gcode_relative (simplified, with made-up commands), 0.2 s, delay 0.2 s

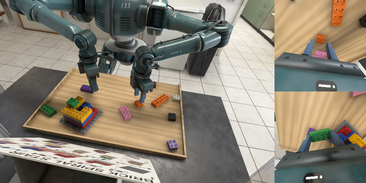R 415 7 93, -1 0 -100, 78 63 -1, 63. L 401 224 66, 0 0 -100, 73 68 0, 41. Base. Camera 872 296 549, -71 -13 -69, -25 96 8

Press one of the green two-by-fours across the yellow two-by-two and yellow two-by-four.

T1 G91 G1 X44.3 Y10.0 Z16.8 A0.3 B-0.2 C-14.6 S49.0
T2 G91 G1 X0.0 Y0.5 Z-0.5 A0.1 B0.2 C-0.2 S40.6
